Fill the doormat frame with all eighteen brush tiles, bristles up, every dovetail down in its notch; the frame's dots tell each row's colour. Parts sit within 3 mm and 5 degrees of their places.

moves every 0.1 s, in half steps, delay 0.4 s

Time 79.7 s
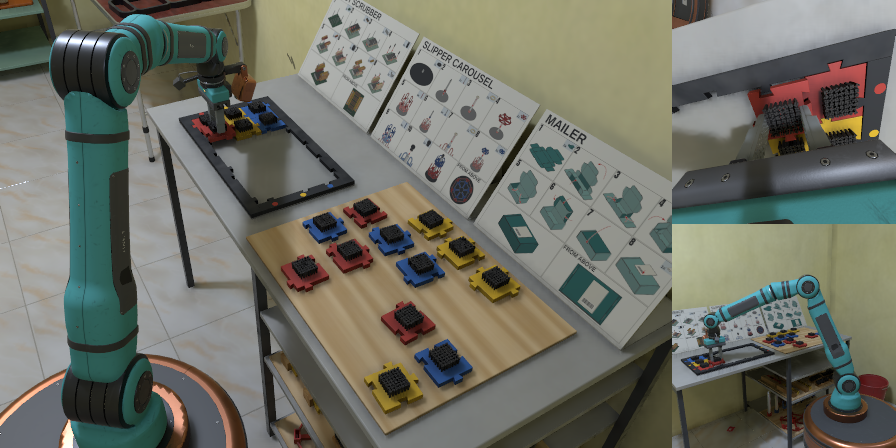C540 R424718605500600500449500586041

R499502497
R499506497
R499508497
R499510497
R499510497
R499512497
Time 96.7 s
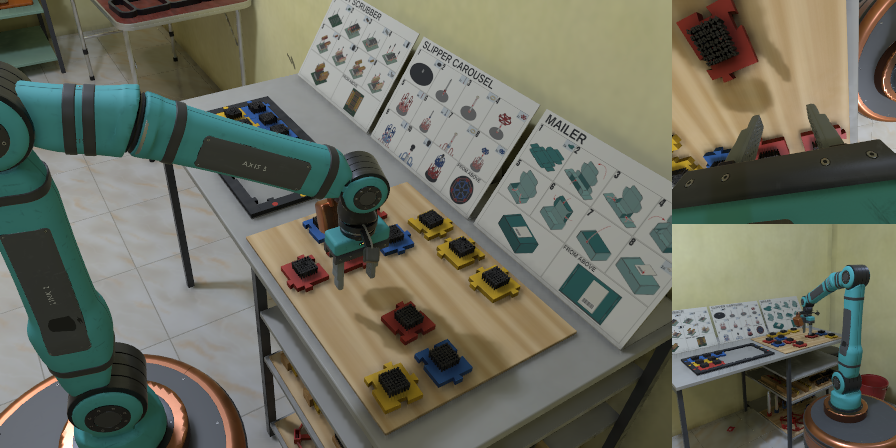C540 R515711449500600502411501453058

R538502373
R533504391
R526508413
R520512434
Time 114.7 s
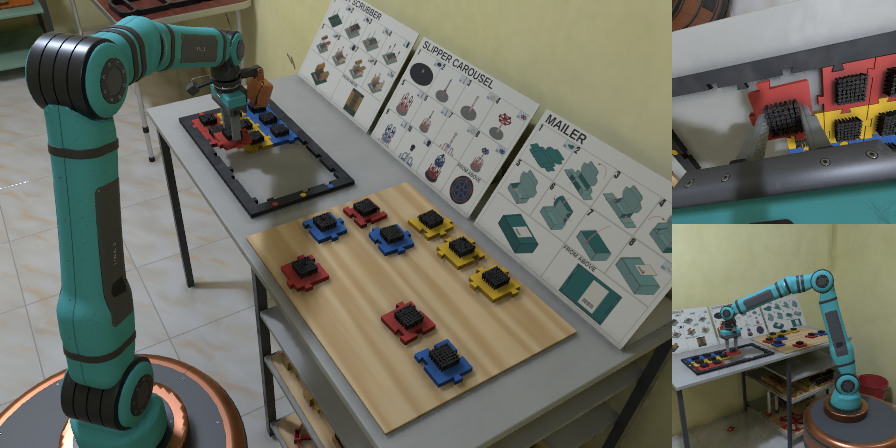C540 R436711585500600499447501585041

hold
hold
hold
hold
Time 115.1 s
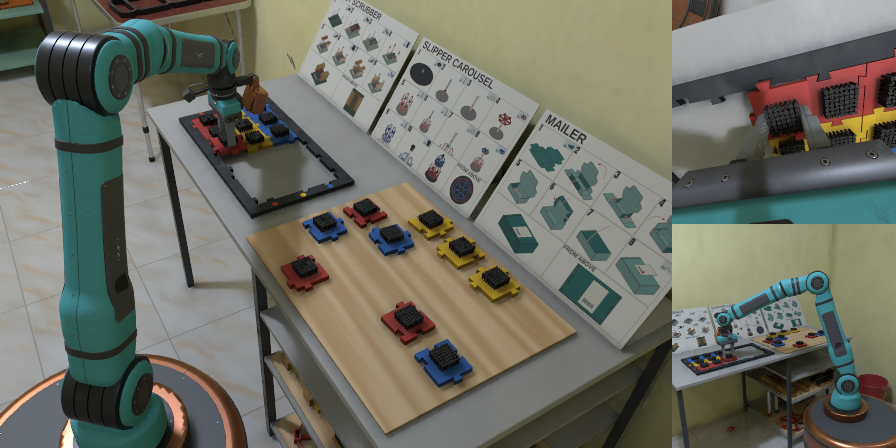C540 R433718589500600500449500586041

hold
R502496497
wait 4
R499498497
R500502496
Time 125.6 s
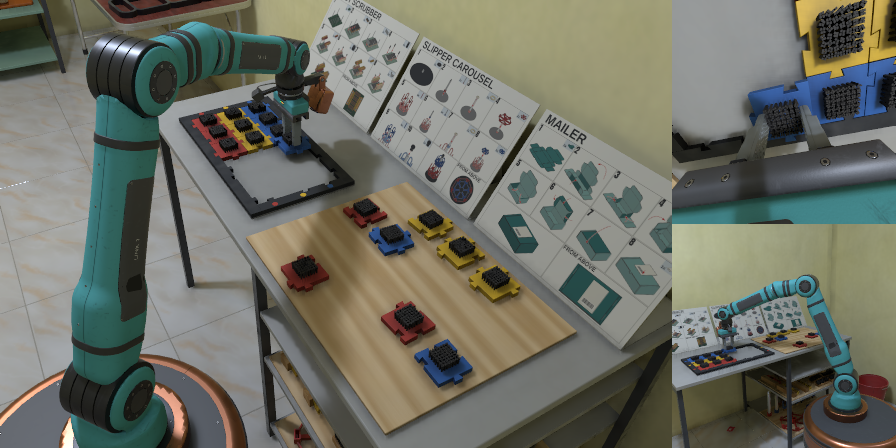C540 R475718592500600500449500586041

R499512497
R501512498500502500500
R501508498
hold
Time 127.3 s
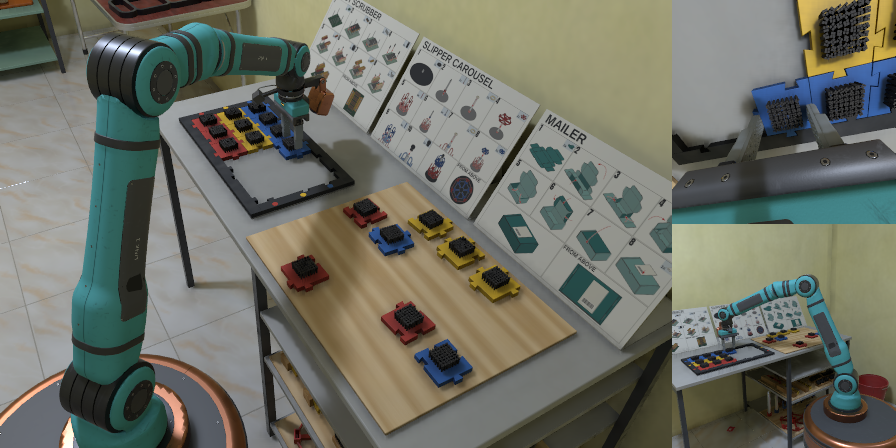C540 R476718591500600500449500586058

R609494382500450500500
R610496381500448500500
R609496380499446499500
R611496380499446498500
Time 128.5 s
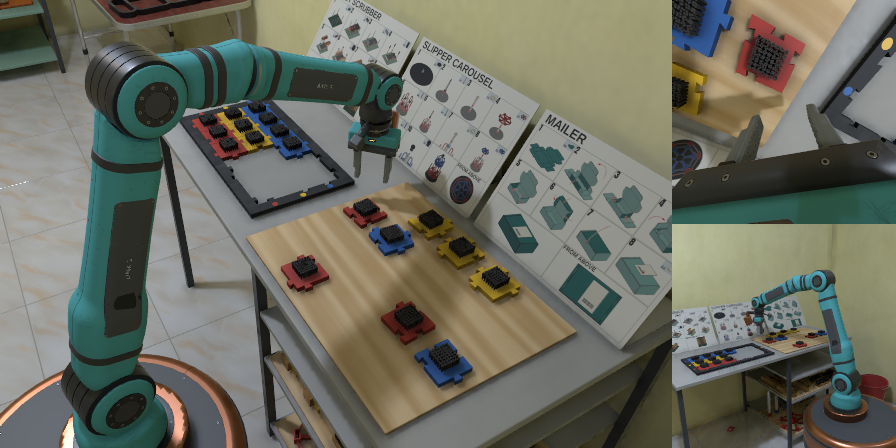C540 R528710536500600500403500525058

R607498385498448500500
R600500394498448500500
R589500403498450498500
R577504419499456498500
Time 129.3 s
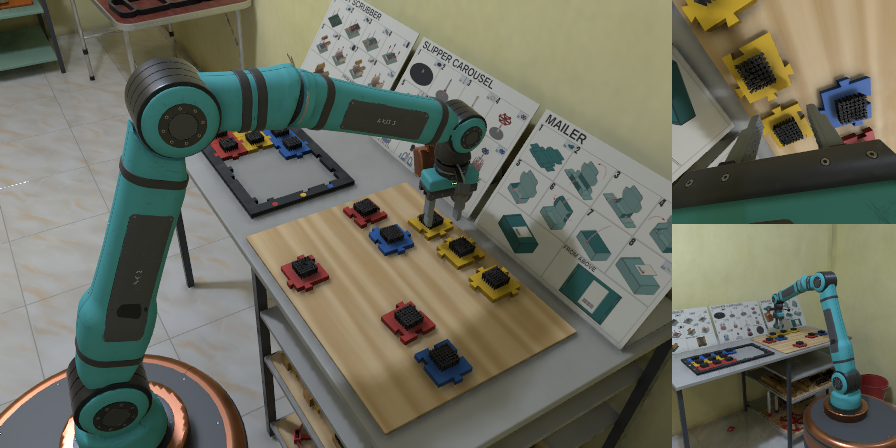C540 R563711498499600500407500463058

hold
hold
hold
hold
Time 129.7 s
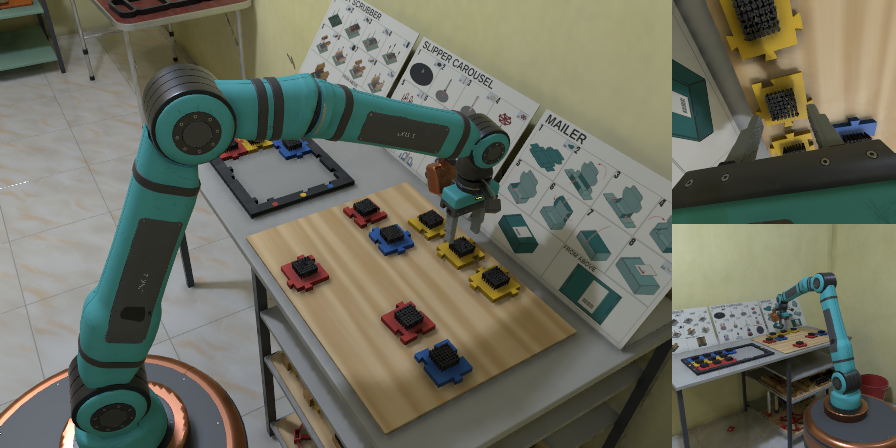C540 R572713489500600500413500450058

hold
R495498501
R494498503
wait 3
R498500499
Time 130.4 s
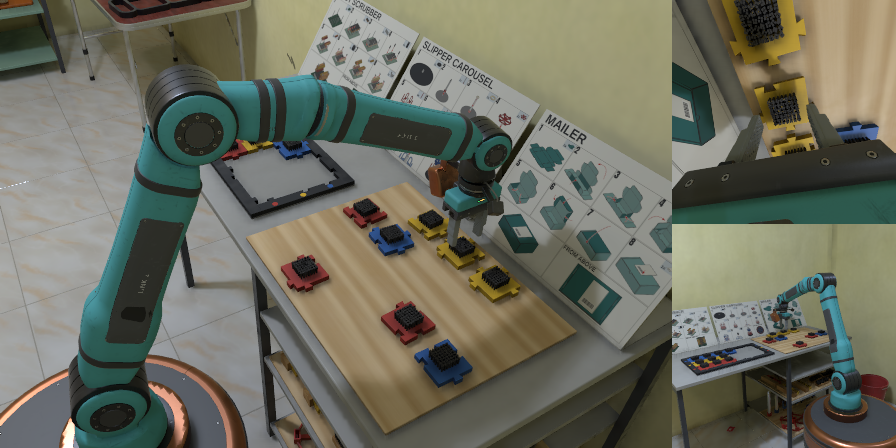C540 R573713488500600500414500450058

R498516499
R498532499
R497540501
R497534501
R497520501
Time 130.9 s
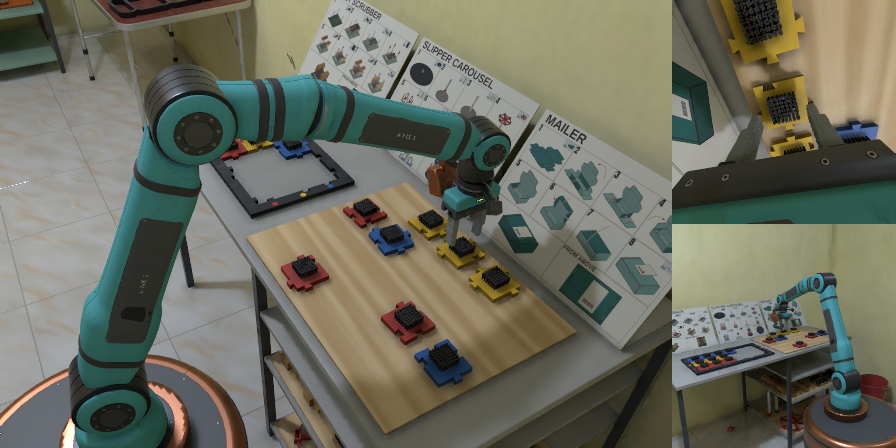C540 R572714489500600500414500450058

hold
hold
R500498500500498500460
R500498500500498500460
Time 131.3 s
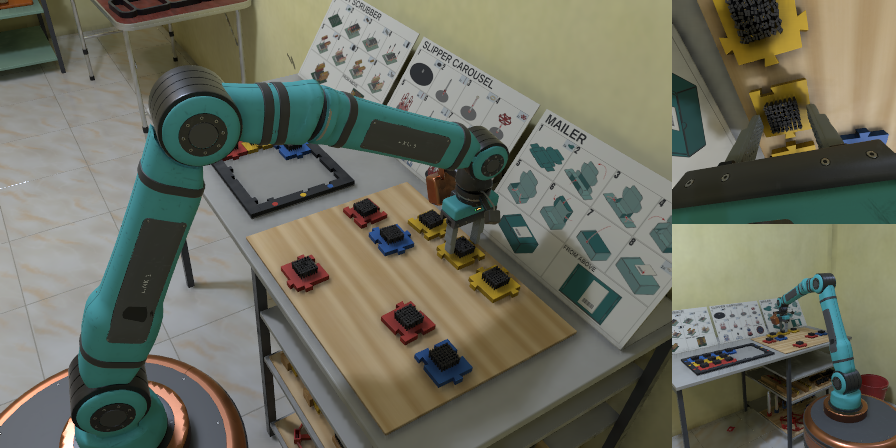C540 R572720489500600500414500450058

R498496499500500500460
R497496501500500500490
R497496501500500500490
R497498501501500498490
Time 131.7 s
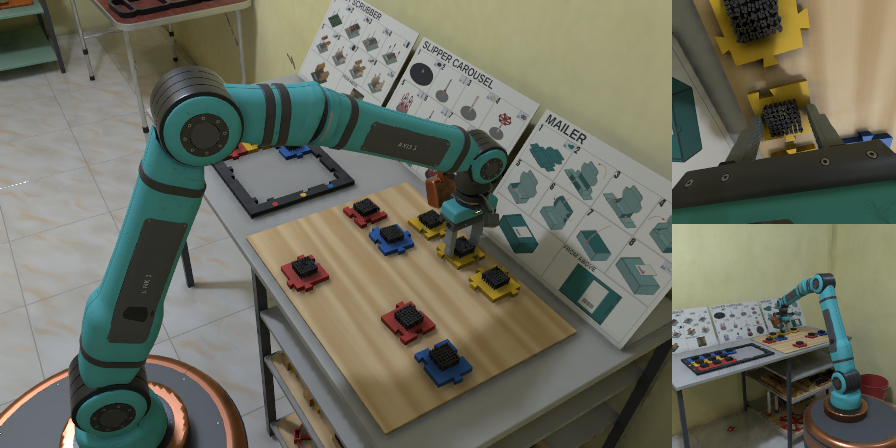C540 R572721489500600500414500449048

hold
hold
R497498501500500500500
hold
hold
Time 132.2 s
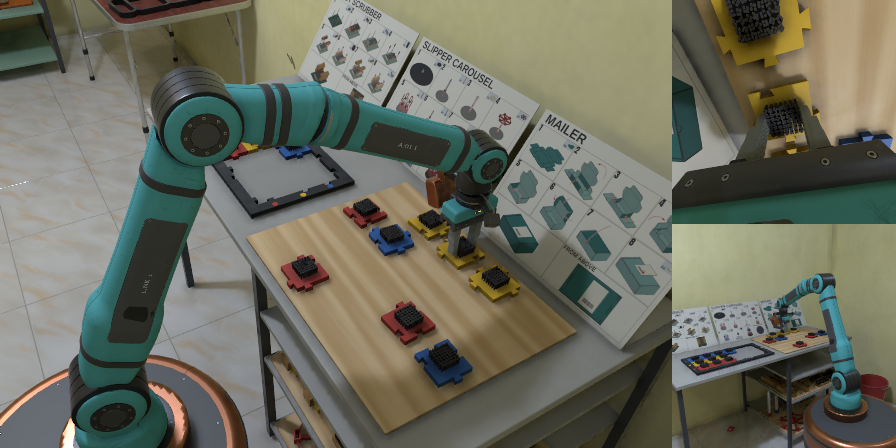C540 R572721489500600500414500449041

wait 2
R497476501
R492452505
R470432524
R440428546
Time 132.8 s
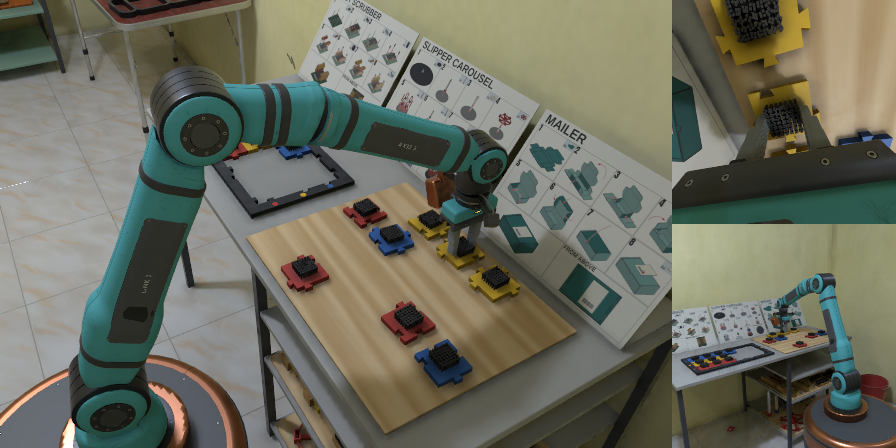C540 R572721489500600500414500449041

R411444573
R390462588
R380480597
R377492599
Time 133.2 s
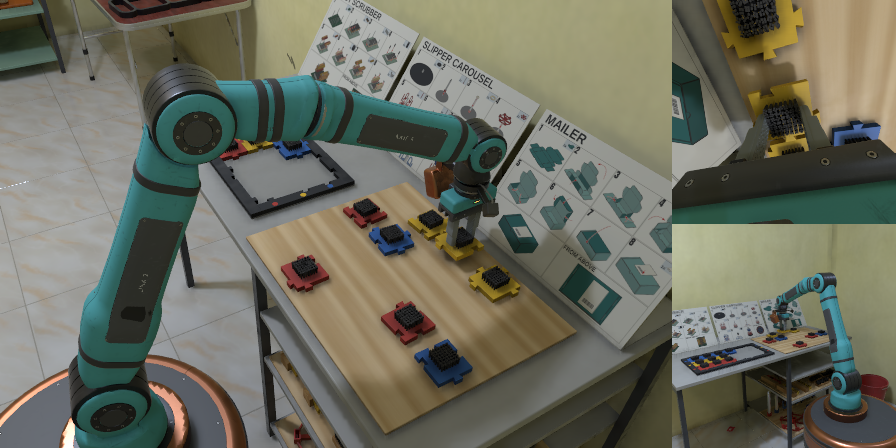C540 R570714491500600500414500449041

R376496601
R375498603
R373498602
R376498601
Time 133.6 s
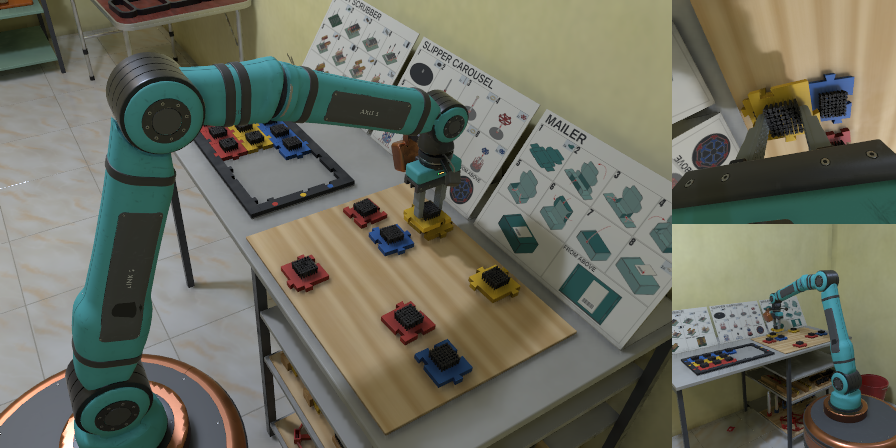C540 R554708504501600499414500449041

R376498601
R376498601
R376498601
R374498600
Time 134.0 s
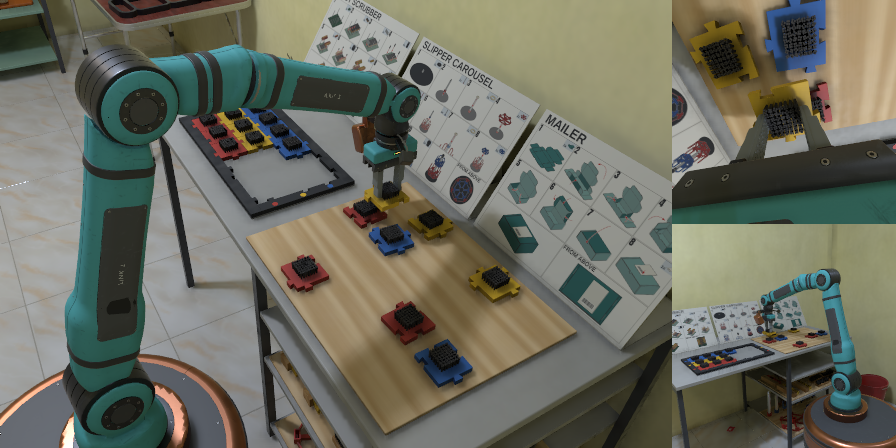C540 R533708521501600499414500449041

R377496599
R376498601
R376498601
R376498601
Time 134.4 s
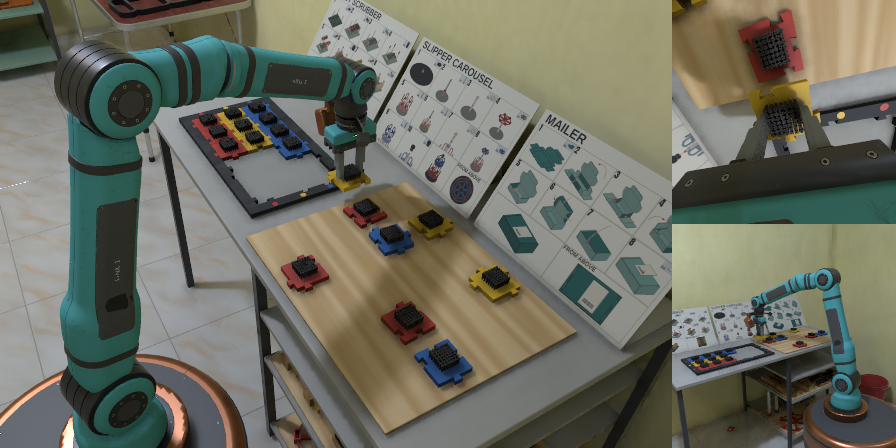C540 R509708540501600499414500449041

R378498600
R380500597
R389506590
R401514581
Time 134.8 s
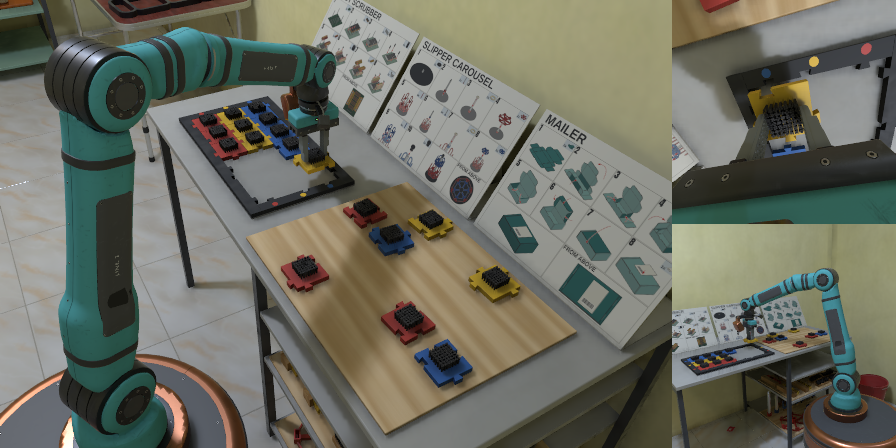C540 R488708558501600499414500449041

R420526564
R442536547
R466542526
R484542511
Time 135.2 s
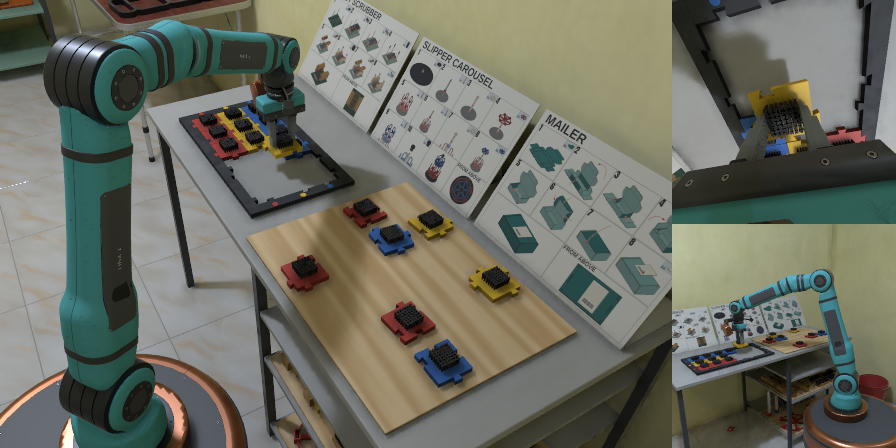C540 R468709574501600499414501449041

R496528500
hold
R501500498
hold
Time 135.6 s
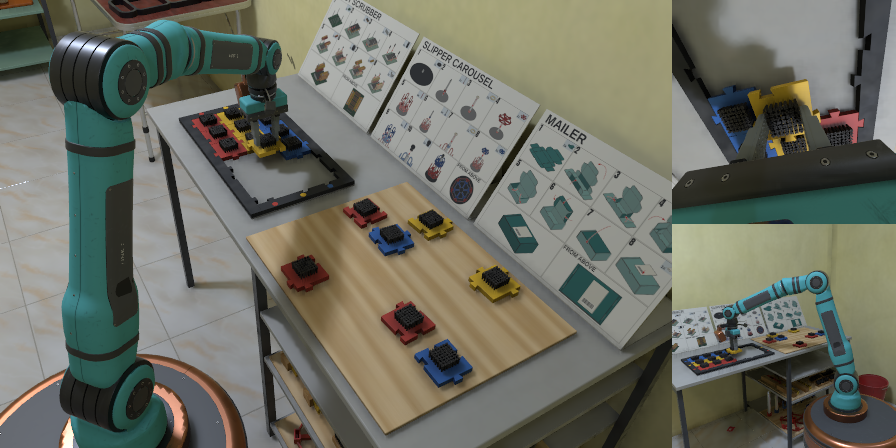C540 R459715582501600500414500449041

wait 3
R502498497
R503498495
hold
hold
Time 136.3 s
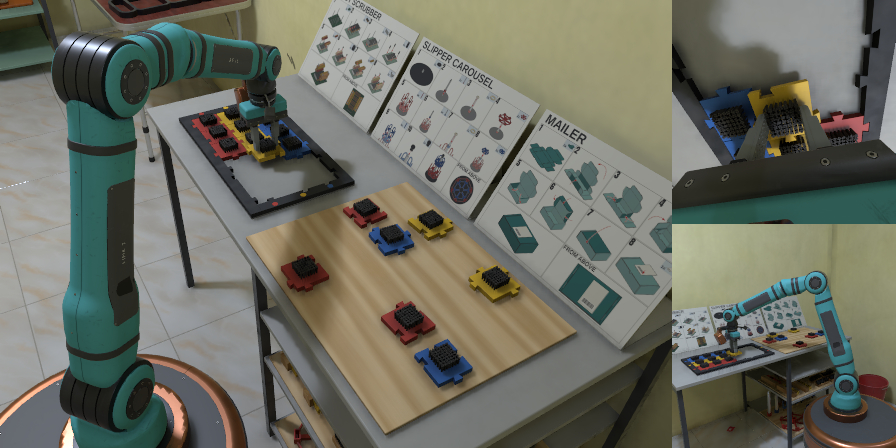C540 R459718583500600500414500449041

R499496497
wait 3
R499500497
R499502497
R499506497
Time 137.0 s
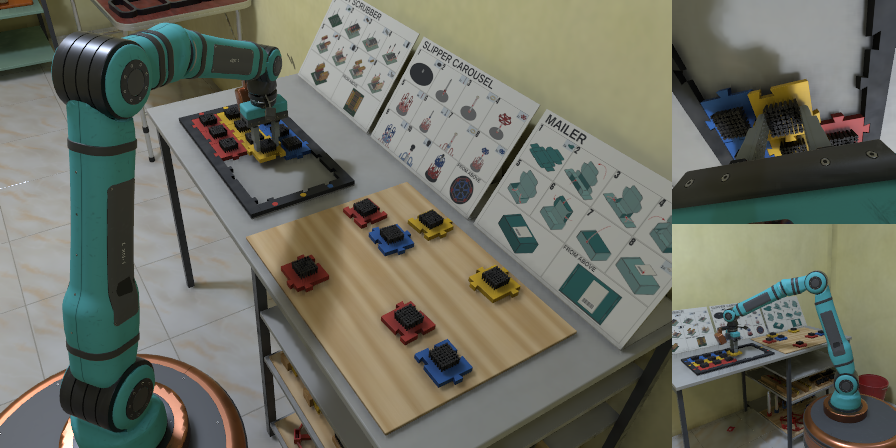C540 R459718582500600500414500449041

R499510497
R499512497
R501512498
R501512498
R501510498
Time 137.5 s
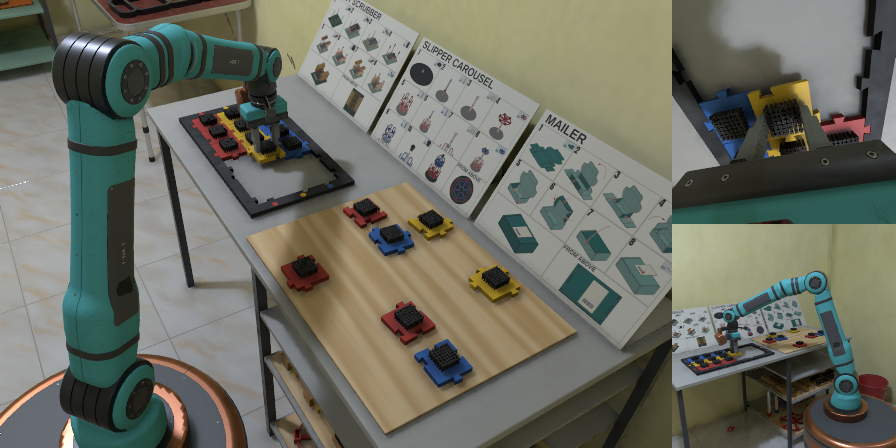C540 R459719582500600500414500449041

hold
hold
R499496497
hold
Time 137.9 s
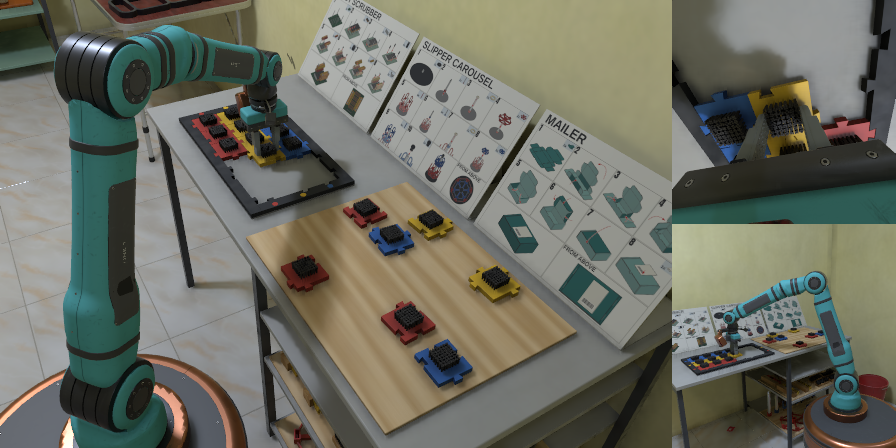C540 R459722582500600500414500449041

hold
hold
R501496498500500500517
R501498498
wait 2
R499496497
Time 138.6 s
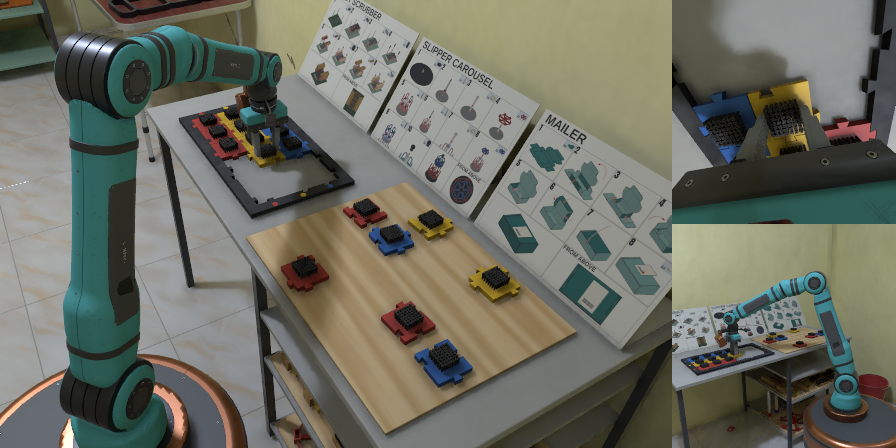C540 R459722582500600500414500449042

R499482497
R500460496
R513444470
R533438436
R556448396
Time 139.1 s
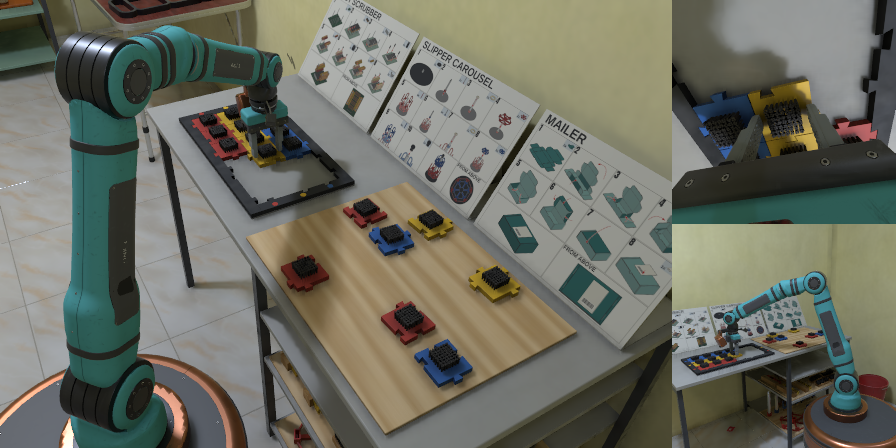C540 R459722582500600500414500449058

R571464372
R579480358
R580492352500498500500
R582496349
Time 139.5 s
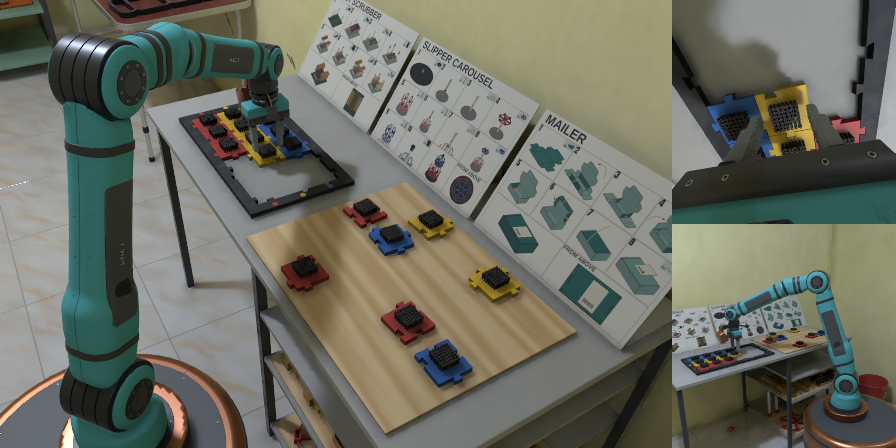C540 R460716580500600500414500449058

R583498349
R583498349498498499500
R582498349498498499500
R581498350498496499500
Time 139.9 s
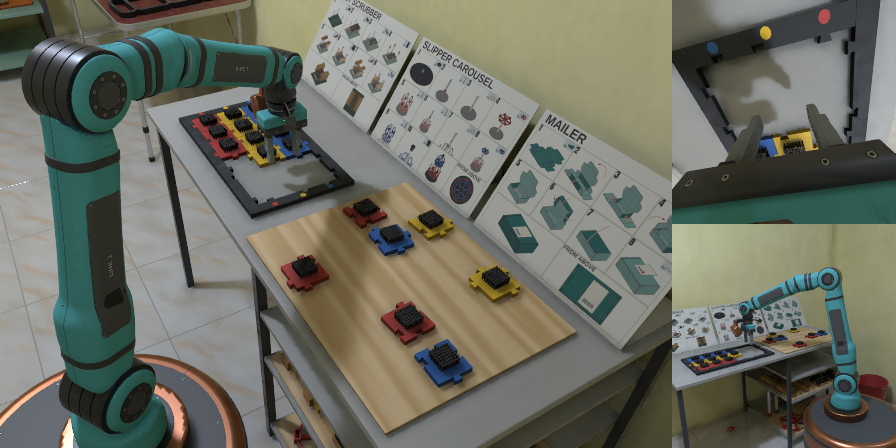C540 R474710556500600500414500449058

R582498351
R582498351
R583500349498498499500
R583498349
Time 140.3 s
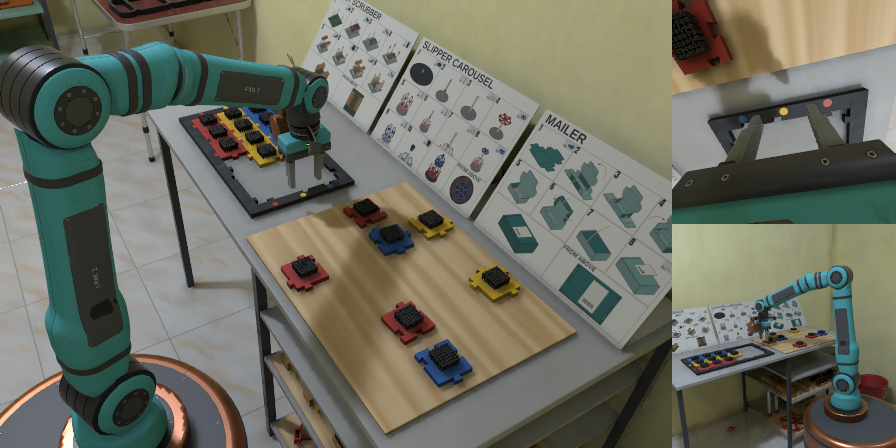C540 R488710530500600501415500448058

R582498348
R581498350497498498500
R581498350
R582498350497496498500
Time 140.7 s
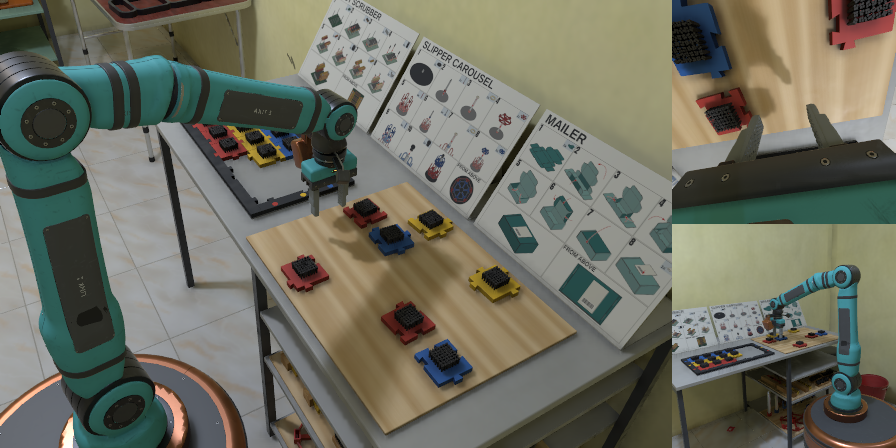C540 R502710505499600501415500447058

R582500351
R580500356498498499500
R574502367498498499500
R564502382
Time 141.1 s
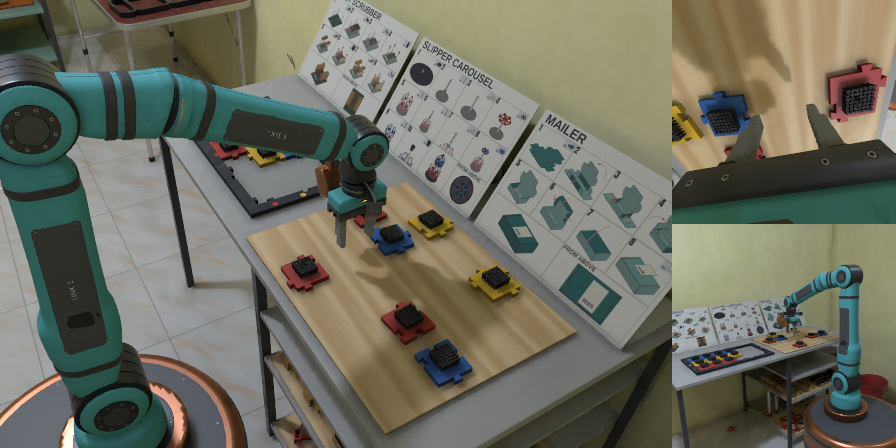C540 R516710479500600501416500446058

R555506400
R544510421
R532514442
R520512463
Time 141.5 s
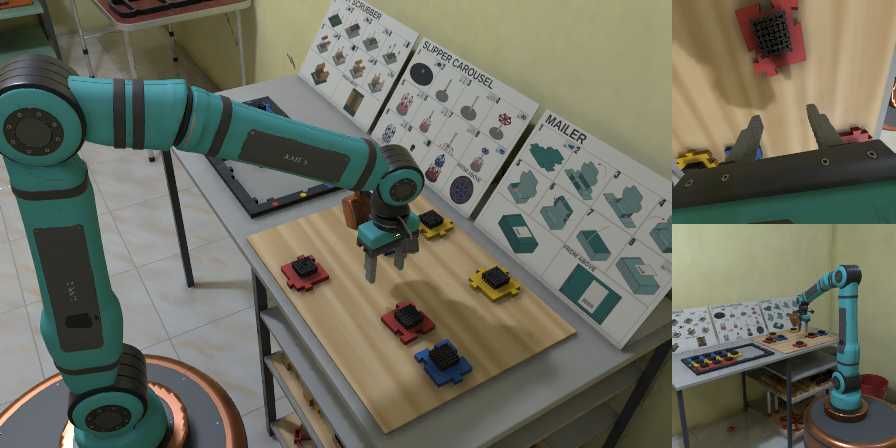C540 R530710455500600501417500444058

hold
hold
hold
R498498499
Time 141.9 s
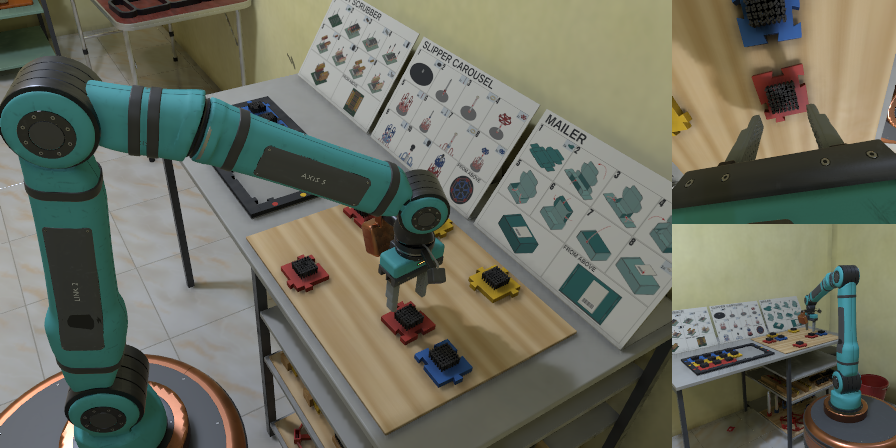C540 R537712441500600501417500444058

hold
hold
R496498502
hold
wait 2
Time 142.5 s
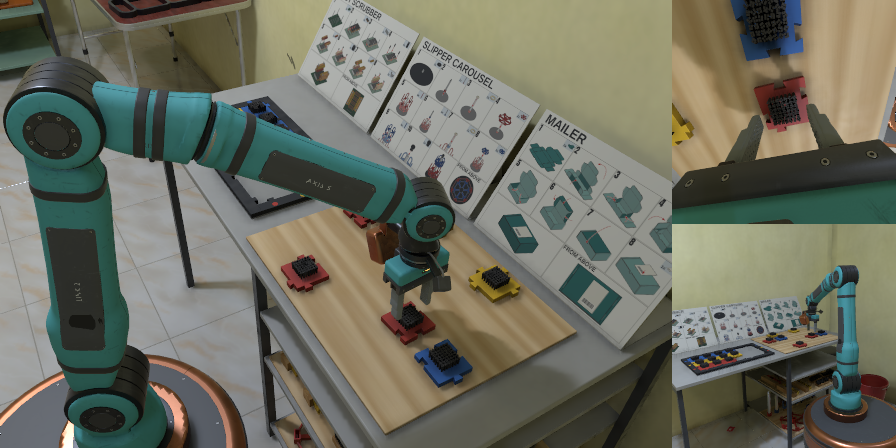C540 R539714438500600500417500444058

R497500501
R497516501500498500500
R497534501
R497540501
R497534501
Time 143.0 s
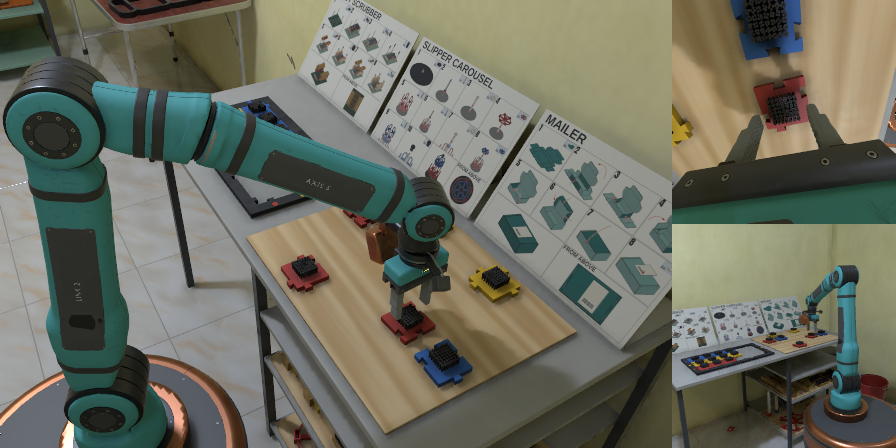C540 R539714438500600500417500444058

R497520501
hold
hold
R498498499500500500460
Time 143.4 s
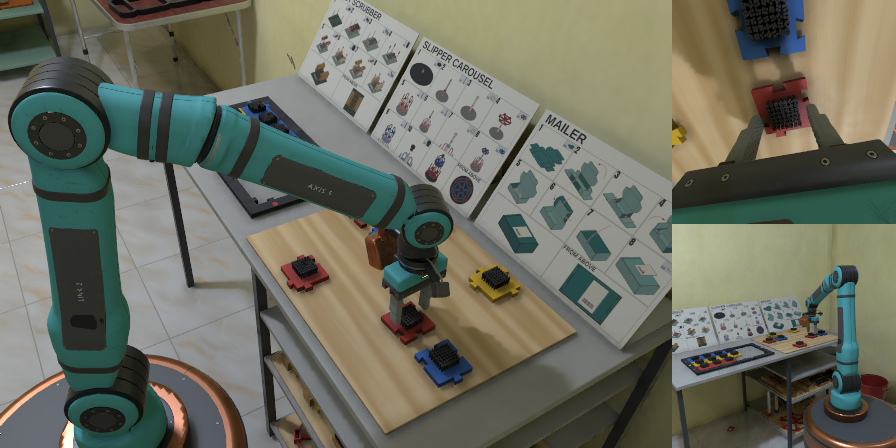C540 R539718438500600500418500443058

R498498499500500500460
R498498499500500500460
R497498501500500500490
R497498501500500500490
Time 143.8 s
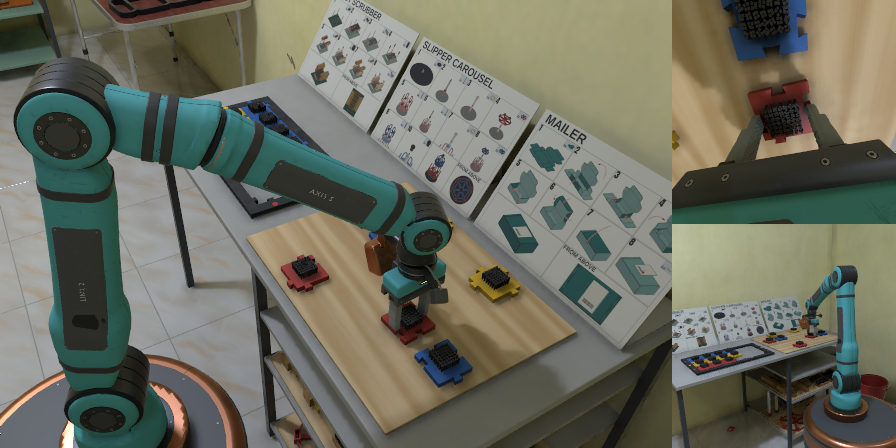C540 R539721438500600500418500443058

R497498501500500500490
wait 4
R497474501500502500500
R493452507500504500500
R475432534500514500500
R452432564500526500500
R428446596500544500500
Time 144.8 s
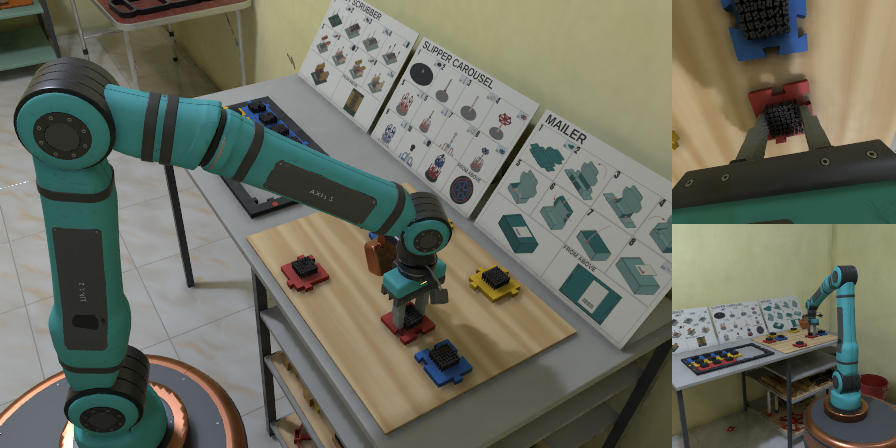C540 R539721438500600500418500443041

R413464616500560500500
R405482627500578500500
R404492632503592499500
R402496634502600499500
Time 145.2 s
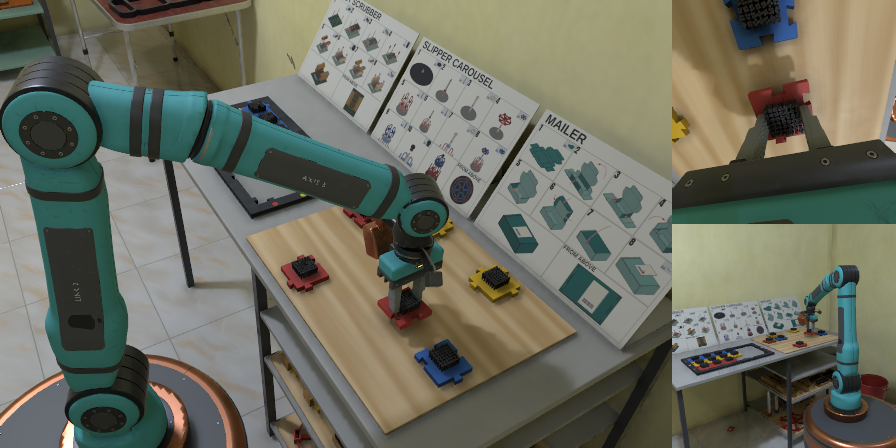C540 R537714441500600500415500447041

R401498634502602500500
R402498634502604500500
R402500633502604502500
R403500631503604501500
